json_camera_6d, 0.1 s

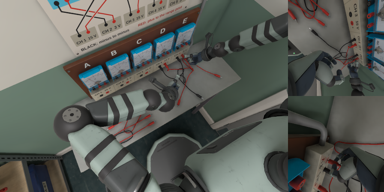R 222 -212 844, -95 -2 30, 29 21 93, 1, tips 13 29 90, 15 48 92, 5 38 52, -9 36 46. L 149 -81 674, 53 -76 37, 7 -40 -92, 11, tips 14 -23 90, 15 -56 91, 5 -36 63, -9 -34 55. Base. Camera 762, -1 -38 -93
{"right": {"position": [0.222, -0.212, 0.844], "rotation": [0.079, -0.977, 0.196, 0.290, 0.211, 0.934], "gripper": 0.001, "thumb": [0.013, 0.029, 0.090], "index": [0.015, 0.048, 0.092], "middle": [0.005, 0.038, 0.052], "ring": [-0.009, 0.036, 0.046]}, "left": {"position": [0.149, -0.081, 0.674], "rotation": [-0.843, -0.514, 0.159, 0.069, -0.396, -0.916], "gripper": 0.011, "thumb": [0.014, -0.023, 0.090], "index": [0.015, -0.056, 0.091], "middle": [0.005, -0.036, 0.063], "ring": [-0.009, -0.034, 0.055]}, "base": [0.000, 0.000, 0.000]}

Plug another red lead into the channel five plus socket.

{"right": {"position": [0.214, -0.224, 0.845], "rotation": [0.057, -0.991, 0.121, 0.378, 0.134, 0.916], "gripper": 0.000, "thumb": [0.017, 0.045, 0.081], "index": [0.019, 0.031, 0.081], "middle": [0.005, 0.038, 0.052], "ring": [-0.009, 0.036, 0.047]}, "left": {"position": [0.148, -0.081, 0.674], "rotation": [-0.843, -0.513, 0.161, 0.066, -0.396, -0.916], "gripper": 0.011, "thumb": [0.014, -0.023, 0.090], "index": [0.014, -0.056, 0.091], "middle": [0.005, -0.036, 0.063], "ring": [-0.009, -0.034, 0.056]}, "base": [0.000, 0.000, 0.000]}
